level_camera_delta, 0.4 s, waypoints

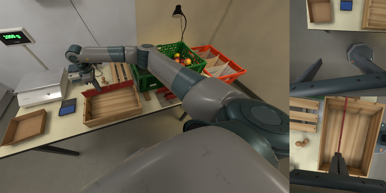R -315 516 436, 4 100 2, 30 0 -95, 3. L -538 332 -29, 0 100 0, 88 0 48, 128. Base. Head -29 54. Camera 681, 0 81 59, 100 0 0

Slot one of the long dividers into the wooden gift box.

R502558500499500505497 L500500500 B500500500
